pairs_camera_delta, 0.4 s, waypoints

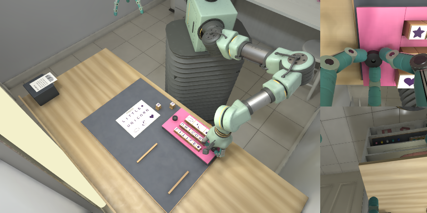R -175 -543 1166, 1 57 82, 13 81 -57, 142, tips 0 -82 147, 71 41 147, -71 41 147. L 226 175 887, 1 57 82, -97 -20 15, 20, tips 0 18 146, 14 -11 147, -17 -7 146. Base. Camera 882, -1 -57 -82

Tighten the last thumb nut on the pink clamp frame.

R: position x=+0 y=+0 z=+0 rotation rx=-0.1 ry=+0.0 rz=+0.0 | L: position x=+1 y=+0 z=+0 rotation rx=+0.3 ry=+11.2 rz=+16.0 grip=-14 thumb thumb_x=+0 thumb_y=-6 thumb_z=-3 index index_x=-6 index_y=+12 index_z=-5 middle middle_x=+12 middle_y=-1 middle_z=-4 | base forward=+0 left=+0 turn_left=+0.0
